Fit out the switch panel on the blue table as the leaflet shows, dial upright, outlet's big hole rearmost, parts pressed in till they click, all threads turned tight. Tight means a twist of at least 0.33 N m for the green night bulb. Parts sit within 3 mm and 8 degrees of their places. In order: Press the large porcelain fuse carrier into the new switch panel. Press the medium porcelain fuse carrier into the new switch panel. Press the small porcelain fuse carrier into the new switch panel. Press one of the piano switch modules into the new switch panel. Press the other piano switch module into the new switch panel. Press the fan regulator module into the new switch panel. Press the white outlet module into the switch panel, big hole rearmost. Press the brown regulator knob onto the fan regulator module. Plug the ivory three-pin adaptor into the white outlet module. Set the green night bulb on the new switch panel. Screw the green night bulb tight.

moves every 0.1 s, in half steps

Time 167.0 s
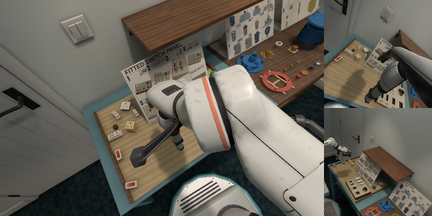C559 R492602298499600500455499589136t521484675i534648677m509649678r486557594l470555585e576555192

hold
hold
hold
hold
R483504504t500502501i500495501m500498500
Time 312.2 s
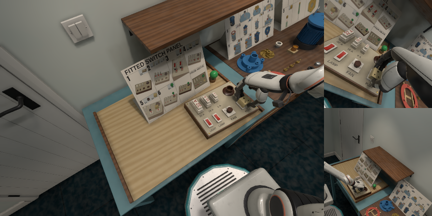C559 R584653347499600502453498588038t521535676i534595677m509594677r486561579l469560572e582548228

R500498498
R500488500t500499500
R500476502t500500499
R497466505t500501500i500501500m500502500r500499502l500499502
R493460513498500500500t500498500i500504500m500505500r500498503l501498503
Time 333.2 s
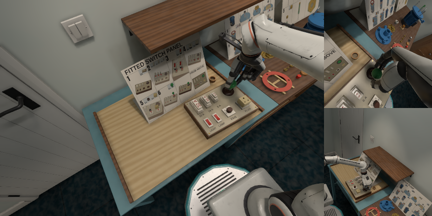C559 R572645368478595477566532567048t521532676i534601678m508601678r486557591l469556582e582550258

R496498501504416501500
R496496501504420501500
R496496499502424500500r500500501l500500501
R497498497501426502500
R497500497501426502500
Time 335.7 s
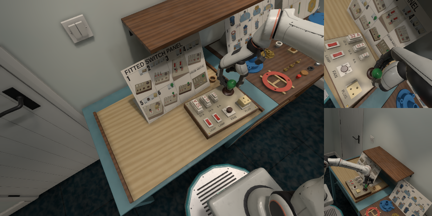C559 R572645368525595482420531552036t521539676i533596677m508597677r486557587l470557578e585552265

R503498503502578499500r500501496l500501497
R503498503502576499500
R504498501502576499500r500501497l500501497
R504498501502576499500
R504498501502572499500r499502498
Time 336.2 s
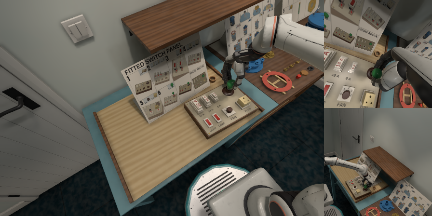C559 R572645368504595469483531594036t521539676i533596677m508597678r486559581l469559573e584550257

R504498499500574498500
R504498499500574498500
R504498499501574496500r500502499
R505498497499578498500
R505498497499582498500
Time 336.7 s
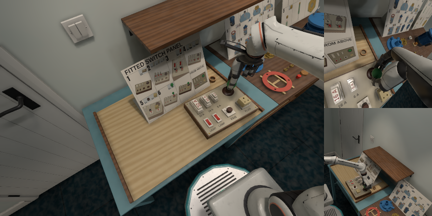C559 R572645368485595473543531585036t521539676i533596678m508597678r486561580l469559572e582549255

R505498497499590498500
R505498495499600498500
R505498495498594500500
R503498495498576500500
R503498497496550499500
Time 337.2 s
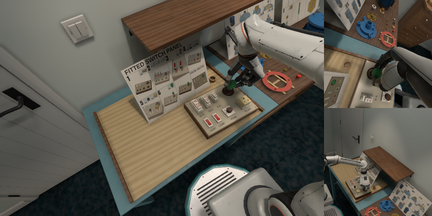C559 R572646368468595496593532517036t521539676i533596678m508597678r486561579l469559572e580551261

R502498499496522499500
hold
hold
R501498496500516500500
R501498496500534500500
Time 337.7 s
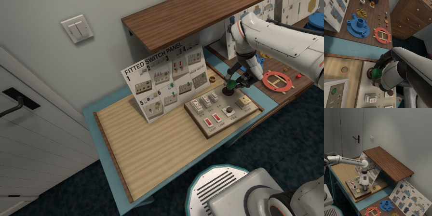C559 R572646368468595500595532503036t521539676i533596678m508597678r486561579l469559572e580552263

R501498496500540500500t502528492i499486497m500486495
R501498496498538500500t502524493i499488497m500487496
R501498496498524500500t503526493i498488497
R501498496t505529491i497487496m500484495
Rt507531490i497486496m499483494
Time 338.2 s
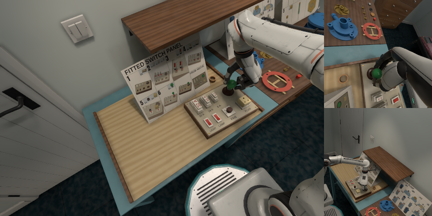C559 R572646368470595508593531478036t518539676i534595678m509597678r486561579l469559572e579553267

Ri498486496
R501498496500504500500
R501498494500518500500
R501498494500534502500
R501498494500542502500
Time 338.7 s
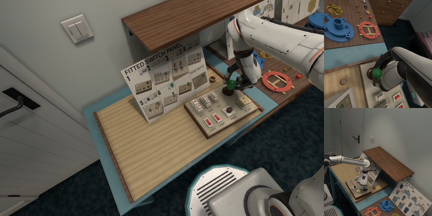C559 R572646368471595511589531467035t518539676i535595678m508597678r486561579l469559572e579553268

R499498494500540500500t509531490
R499498494498526500500
hold
Rt512531491
hold
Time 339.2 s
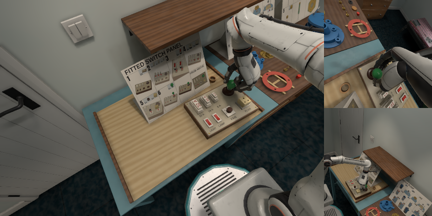C559 R572646368473595516582531452035t516539676i535594678m508597678r486561579l469559572e578554270

R501498496500500502500t510523494i497489497m500487496
R501496496500488500500t503508498i499496499m500495499
R500496498500476500500t499500500i500501500m500501500
R500496498500482500500t499499500i500501500
Rt498499500i500501500m500502500
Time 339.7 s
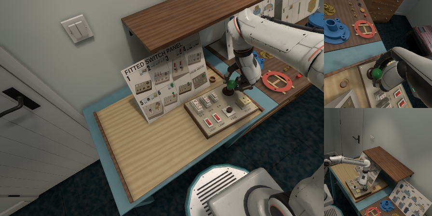C559 R572645368471595513587531462040t517537676i535597678m508599678r486561579l469559572e579553269

Rt499499500i500501500m500502500
R500498498500500500500t500494500i500505500m500505500r500499502l500499502
Rt503492500i499507500r500500505
Rt504494500i499505500m500502500r500499506l501497507
Rt503498500r500499504l501499504
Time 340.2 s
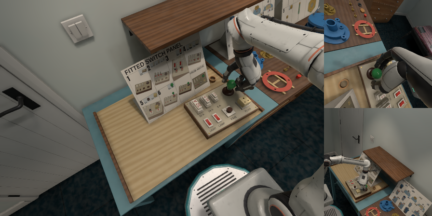C559 R572645368471595513587531462053t520529676i534604678m508604678r486560585l469557577e579553268

R500496498t502500500i499500500r500496506l502497505
R500484498r500497505l501498504
R500470498r500499506l501498504
R502456499r500500503
R502448499t500499500m501501499r500500503l500501502
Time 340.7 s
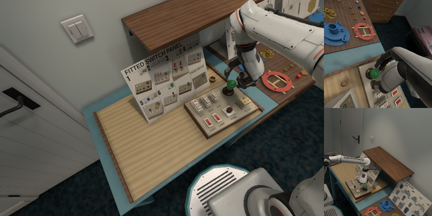C559 R572638368471595513587531462053t521529676i534604678m508604678r486557592l470554583e579553267

R506454491500496500500
R512464484498490500500
R517476479499478498500i500501500l500501501
R517484479499464494500
R518486477498452491500
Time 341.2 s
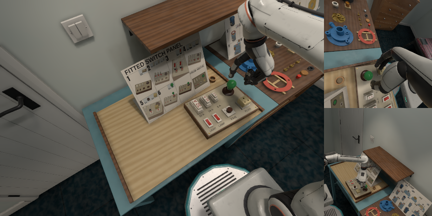C559 R576631363472596506594528482054t521529676i534604678m509604677r486557594l469556585e580551261

R517484479498446491500l501500500
R515482479500444492500
R513482480502444492500
R512482482504444491500
R512480484504446491500
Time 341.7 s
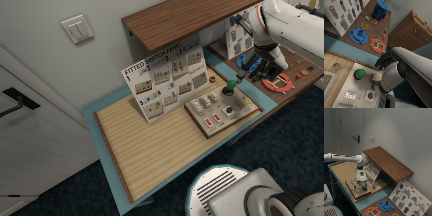C559 R580627358481598493592521534054t521529676i534604678m509604677r486557594l470556585e583548247

R509478486504446493500
R508478485506444493500
R507478487506444493500
R507474487508444494500
R506474491507446496500
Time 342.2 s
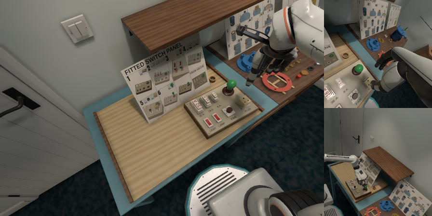C559 R583621354492599490562513578054t521529676i534604678m509604677r486557594l470556585e585547231

R503472495509446498500
R502472500509444498500
R501472504509446498500
R500470508510444500500
R502470511510446500500
